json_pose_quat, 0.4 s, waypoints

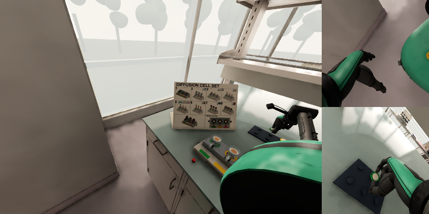R 150 -897 905, 0 0 -100, 22 -98 0, 17, tips 17 24 107, 17 68 108, 6 43 66, -10 40 59, -22 40 53. L 131 312 419, -13 16 -98, -99 7 14, 96, tips 15 12 123, 21 -106 124, 4 -106 125, -13 -107 122, -28 -104 102. Base. Head -32 28. Camera 121 -49 1344, 70 -47 -54, -53 -85 5
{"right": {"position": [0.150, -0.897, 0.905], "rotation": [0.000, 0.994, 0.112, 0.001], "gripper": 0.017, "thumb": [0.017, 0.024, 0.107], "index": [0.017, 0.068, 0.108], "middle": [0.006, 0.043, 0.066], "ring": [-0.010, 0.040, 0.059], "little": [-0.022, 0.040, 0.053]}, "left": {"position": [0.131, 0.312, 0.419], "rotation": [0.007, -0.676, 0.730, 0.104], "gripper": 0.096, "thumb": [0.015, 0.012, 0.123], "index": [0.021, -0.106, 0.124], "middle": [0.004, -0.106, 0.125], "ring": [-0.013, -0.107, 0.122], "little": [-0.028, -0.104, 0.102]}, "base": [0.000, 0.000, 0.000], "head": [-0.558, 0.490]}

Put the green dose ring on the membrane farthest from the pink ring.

{"right": {"position": [0.176, -0.831, 0.936], "rotation": [0.000, 0.962, 0.272, 0.003], "gripper": 0.002, "thumb": [0.017, 0.027, 0.106], "index": [0.017, 0.062, 0.106], "middle": [0.006, 0.044, 0.065], "ring": [-0.010, 0.041, 0.058], "little": [-0.021, 0.041, 0.052]}}
